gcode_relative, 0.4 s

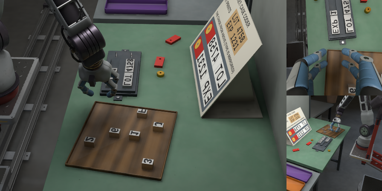R 666 -60 86, 4 42 -90, 100 -9 0, 38, tips 18 -27 146, 18 27 146, -18 28 146, -18 -27 146. Camera 857 -1201 927, -4 80 -60, 100 5 -1

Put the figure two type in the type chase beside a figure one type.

G91 G1 X-7.5 Y-90.5 Z0.4 A-0.1 B-0.1 C-2.4 S38.9
